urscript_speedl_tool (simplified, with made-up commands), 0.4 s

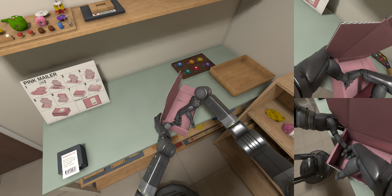R 187 771 364, 10 78 -61, -89 34 29, 68, tips 11 -5 125, 20 77 125, 4 79 125, -12 78 122, -27 79 109. L 91 750 402, 59 41 69, 80 -22 -56, 91, tips 13 4 124, 21 -102 125, 4 -102 125, -12 -103 122, -28 -101 104. Base. Camera 1640, -4 80 60, 100 4 0

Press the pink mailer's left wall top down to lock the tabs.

right: speedl(in_tool([0.000, 0.000, 0.000, 0.00, 0.00, 0.00]), a=5)
right: rq_move(75)
right: set_thumb([0.004, -0.001, -0.003])
right: set_index([0.000, 0.000, 0.000])
right: set_middle([0.000, 0.000, 0.000])
right: set_ring([0.000, 0.000, 0.000])
right: set_little([0.000, 0.000, 0.000])
left: speedl(in_tool([0.008, -0.001, -0.006, -0.11, -0.01, -0.16]), a=5)
left: rq_move(0)
left: set_thumb([0.003, 0.019, -0.002])
left: set_index([0.000, -0.010, -0.003])
left: set_middle([0.000, -0.010, 0.000])
left: set_ring([0.000, -0.010, 0.000])
left: set_little([0.000, -0.007, -0.005])
set_base([0.000, 0.000, 0.000])
